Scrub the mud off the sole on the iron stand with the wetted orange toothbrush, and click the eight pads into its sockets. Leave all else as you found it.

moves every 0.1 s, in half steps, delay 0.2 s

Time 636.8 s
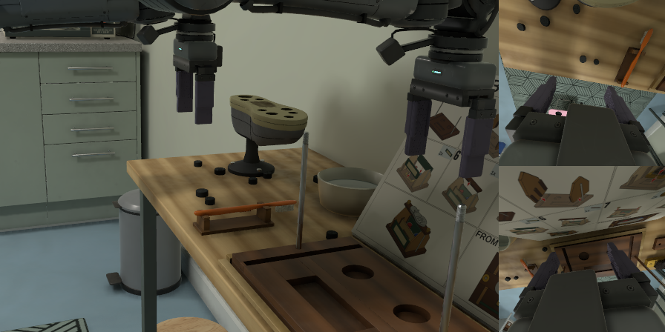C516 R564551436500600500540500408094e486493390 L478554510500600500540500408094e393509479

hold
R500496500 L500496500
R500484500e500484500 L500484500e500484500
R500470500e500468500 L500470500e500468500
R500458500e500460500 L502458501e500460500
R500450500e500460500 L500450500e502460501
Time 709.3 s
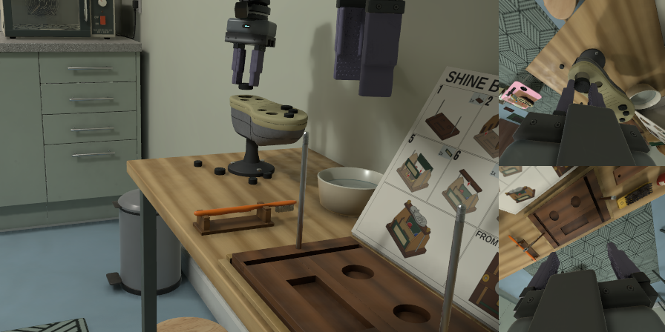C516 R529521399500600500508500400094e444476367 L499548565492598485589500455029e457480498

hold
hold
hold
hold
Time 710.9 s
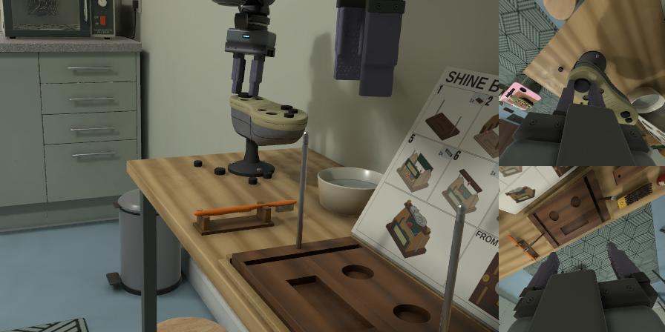C516 R529521399500600500508500400094e444476367 L500553565492599485589500455029e457480499

L498518499
L498522499
hold
hold
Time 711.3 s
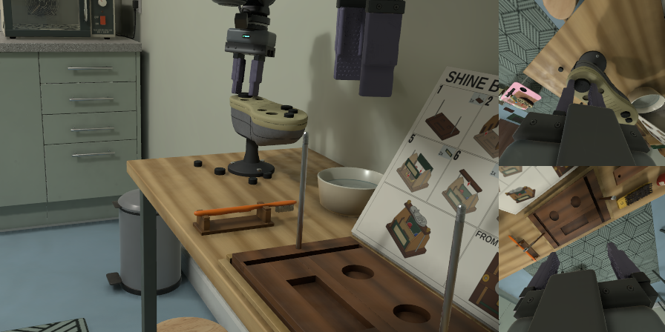C516 R529521399500600500508500400094e444476367 L500553565492598484589500455029e457479500

L498524499
L498526499
L498526499
hold
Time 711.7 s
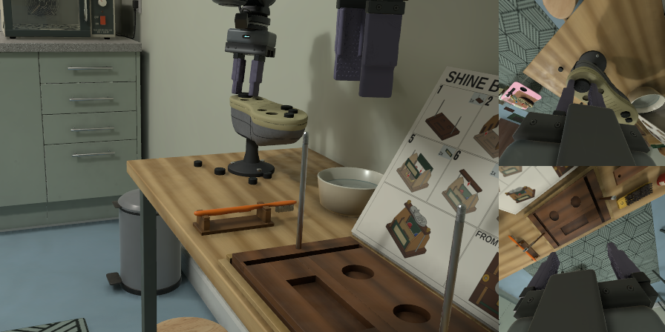C516 R529521399500600500508500400094e444476367 L500553565492598484589500455029e457480500

hold
L498514499
L498504499503498499510
L498502499500498500507
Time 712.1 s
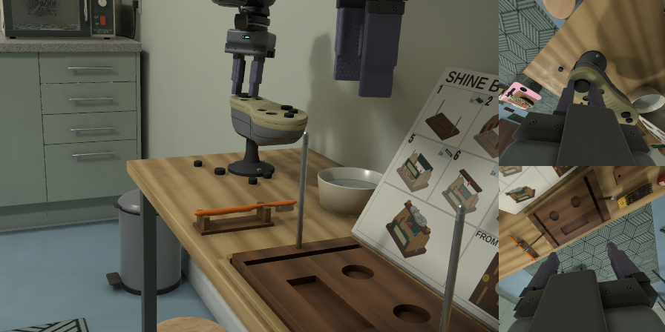C516 R529521399500600500508500400094e444476367 L500553565492598484589500455029e457480500

hold
hold
hold
hold
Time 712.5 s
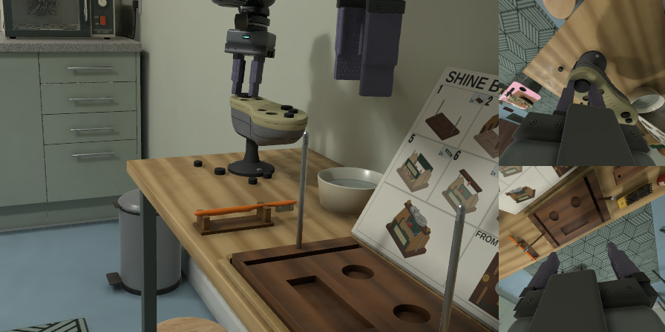C516 R529521399500600500508500400094e444477367 L500553565492598484590500456036e457480500

hold
hold
L497488498500502500500
L492476497501504498497
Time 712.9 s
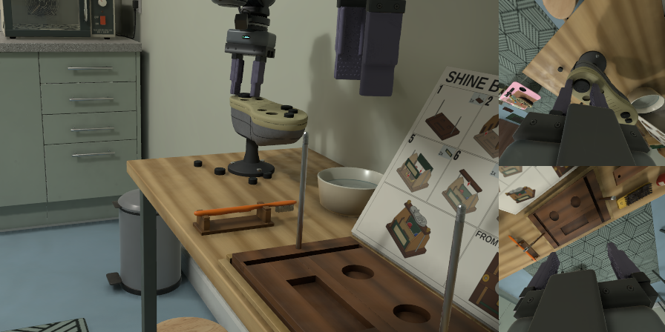C516 R529521399500600500508500400094e444476367 L500553565492598484590500456036e457480500

L482478496504508498500
L466486491504516498500
L447494486504524498500
L437502484505528496500
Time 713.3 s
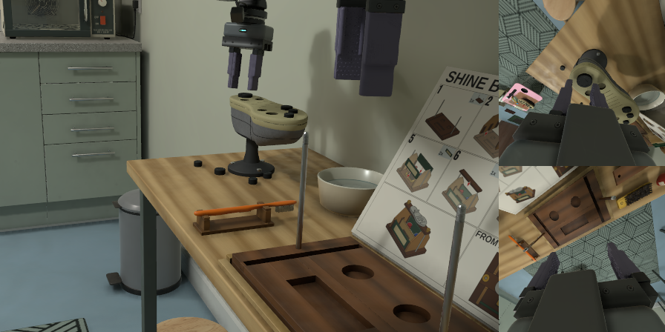C516 R529521399500600500508500400094e444476367 L496549564493599486587500451036e455480495

L433508482506532494500
L436516482506534494500
L447534486506534494500
L463556491506534494500e445492506
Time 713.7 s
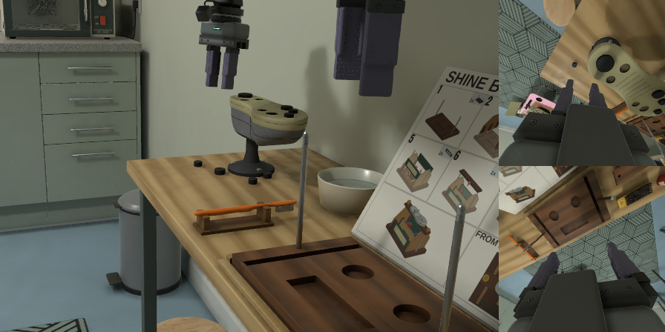C516 R529521398500600500508500400094e444476367 L483550561494599492574499433033e447478486

L480578497506536494500
L493590500504534493500
L500588500504528493500
L503578499504522493500
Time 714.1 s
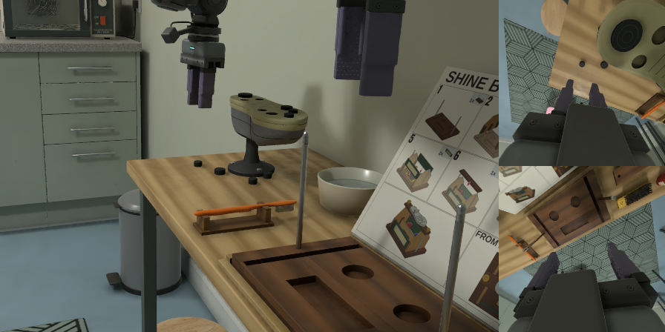C516 R529521399500600500508500400094e444476367 L476564559496600498553500415033e434477491

L500558500502514497500
L499538502
L502522501
L500512500
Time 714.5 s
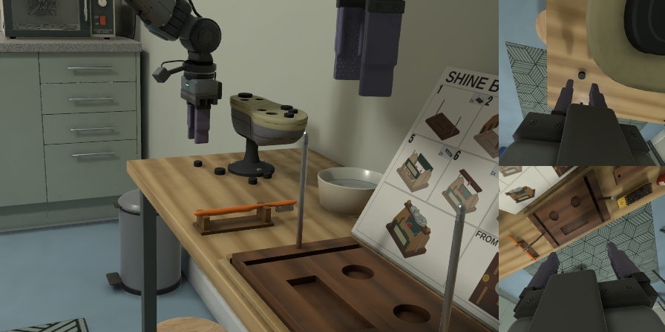C516 R529521399500600500508500400094e444476367 L476580559499600500540500409033e432476499

hold
hold
hold
hold
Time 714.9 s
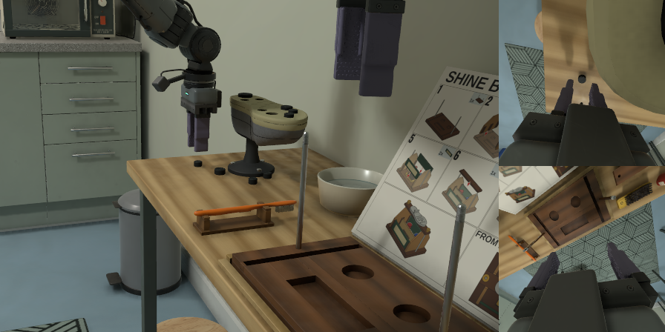C516 R529521399500600500508500400094e444476367 L476581559500600500540500409033e432476500

hold
L500508500
L500518500
L502524501
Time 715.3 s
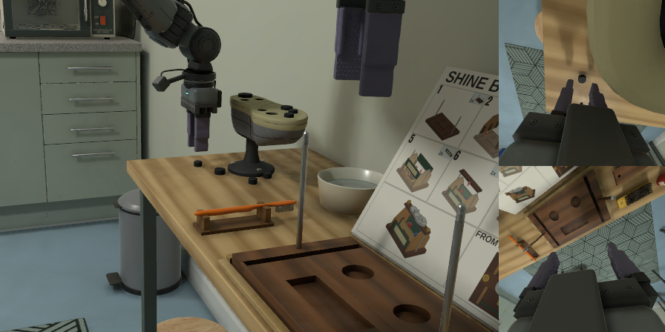C516 R529521399500600500508500400094e444476367 L476582559500600500541500409033e432476500

L503528499501502498500
L503526499
L500522500500500500500
hold
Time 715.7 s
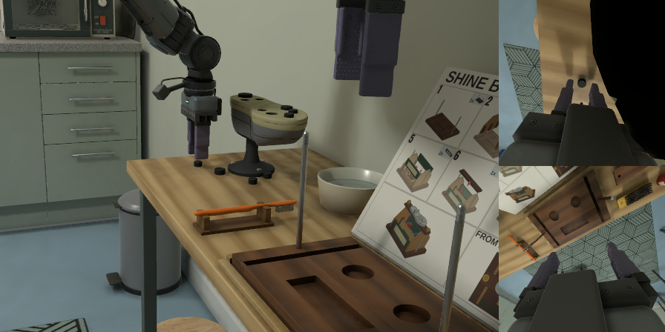C516 R529521399500600500508500400094e444476367 L476587559500600500540500408033e434477503

hold
L500500500500500500467
hold
hold
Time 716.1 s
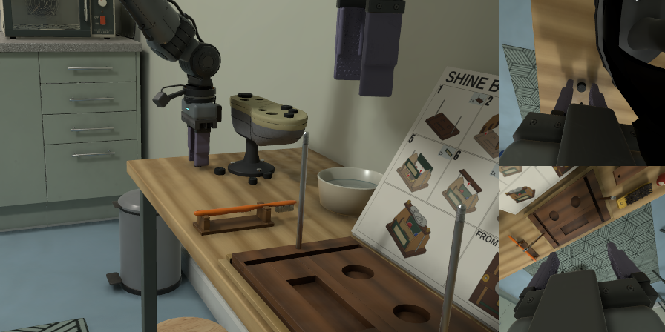C516 R529521399500600500508500400094e444476367 L476589559500600500540500408033e435477504

hold
hold
hold
hold
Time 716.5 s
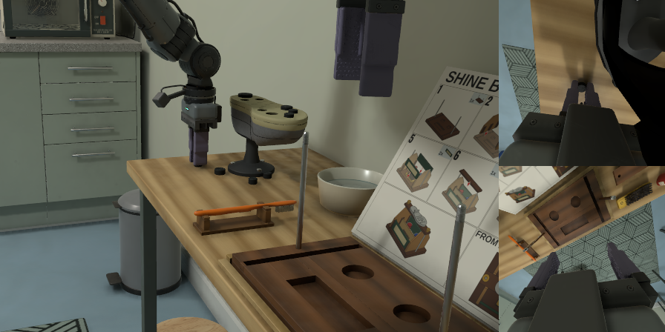C516 R529521399500600500508500400094e444476367 L476589559500600500540500408016e435477504

hold
L500484500
L500466500
L498444499
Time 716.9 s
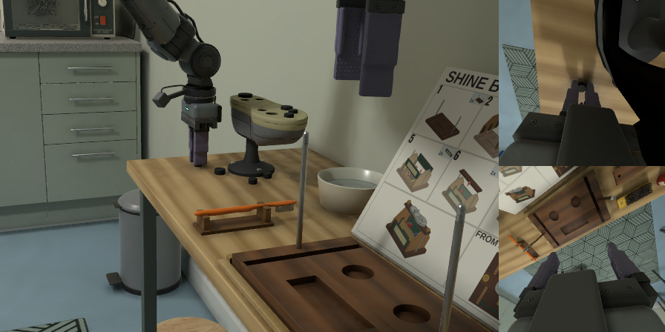C516 R529521399500600500508500400094e444476367 L476588559500600500540500408016e434477504

L498424499
L500406500
L502396501
L502396501
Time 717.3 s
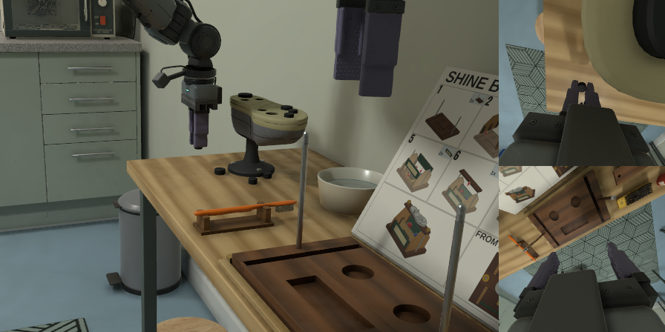C516 R529521399500600500508500400094e444476367 L476574559500600500540500408016e430476495

L507404500500498500500
L522426499499494502500
L543448499499490502500
L573472500500484500500
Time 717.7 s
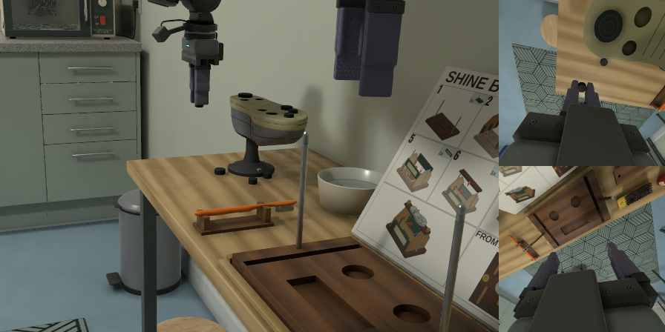C516 R529521398500600500508500400094e444476367 L478551559500600500542500409016e439477485

L592490500500478500500
L595498502500478500500
L589500501498480499500
L567502499500484500500
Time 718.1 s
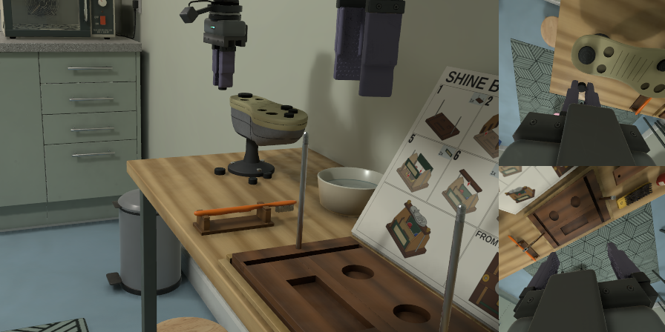C516 R529521399500600500508500400094e444476367 L494547559500600500553500415016e445478490

L545502500501488498500
L521506501
L509508501
L503506499500500500500
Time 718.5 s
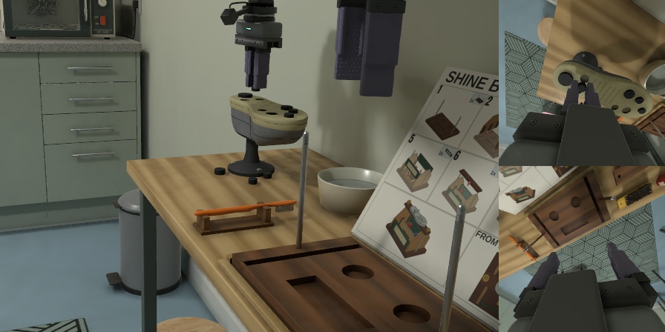C516 R529521399500600500508500400094e444476367 L507548560500600500562500422016e448479495

hold
hold
hold
hold
